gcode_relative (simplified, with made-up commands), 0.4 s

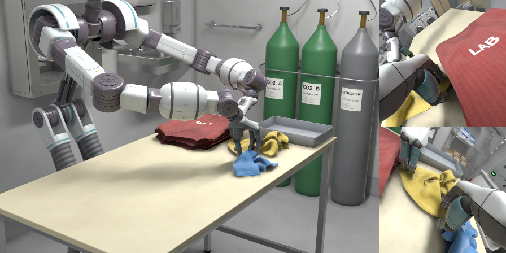R 861 80 33, 1 0 -100, 37 93 0, 35, tips 21 30 153, 30 86 155, 6 86 154. L 715 264 30, 0 0 -100, -8 100 0, 36, tips 21 -30 153, 30 -86 154, 6 -87 154. Base. Camera 1884 -1712 764, -56 77 -29, 81 59 0

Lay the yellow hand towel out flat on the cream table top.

T1 G91 G1 X-0.6 Y0.8 Z-1.6 A0.0 B0.0 C0.0 S35.7
T2 G91 G1 X-0.2 Y0.0 Z-2.0 A-0.3 B0.4 C0.0 S36.2
